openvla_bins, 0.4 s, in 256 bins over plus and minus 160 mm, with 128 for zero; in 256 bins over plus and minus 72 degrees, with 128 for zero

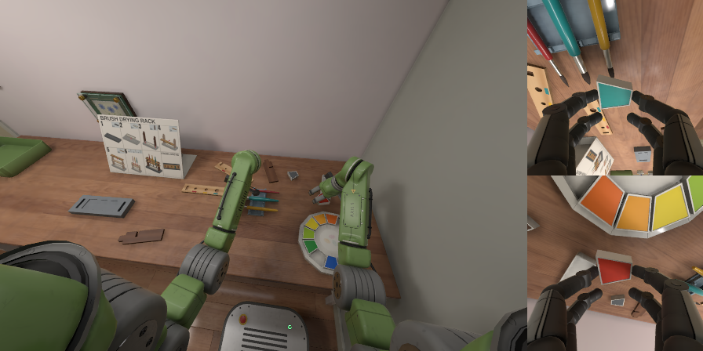R 244 83 756, -14 37 92, -92 30 -26, 43, tips 18 -29 147, 18 30 147, -18 28 146, -18 -28 146. L -139 95 747, -34 53 77, -32 71 -63, 43, tips 18 29 147, 18 -30 147, -18 -27 146, -18 26 146. Base. Camera 714, 0 -66 -75

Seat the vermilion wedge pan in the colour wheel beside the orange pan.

174 170 98 128 110 109 55 128 132 127 128 124 127 128 123 127 128 133 127 196 137 119 128 147 150 56 128 128 128 128 128 128 128 128 128 128 128 128 128 128 128
